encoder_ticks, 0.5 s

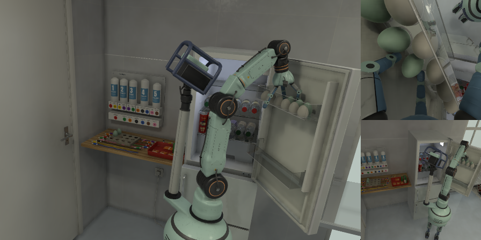R joints 19 -8 54 -2 111 -120, 310 -108 654, 29 -16 -94, -15 97 -21, 105, tips 0 -53 146, 97 56 127, -15 9 147. Torso joints 317. Base. Camera -834 -767 925, 59 75 -31, 80 -60 7
2266,1957,2663,2027,3307,683,105,0,-53,146,97,56,127,-15,9,147,317,0,0,2048

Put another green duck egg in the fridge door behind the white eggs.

2248,1966,2563,2009,3302,692,106,0,-54,146,98,56,126,-15,9,147,317,0,0,2048
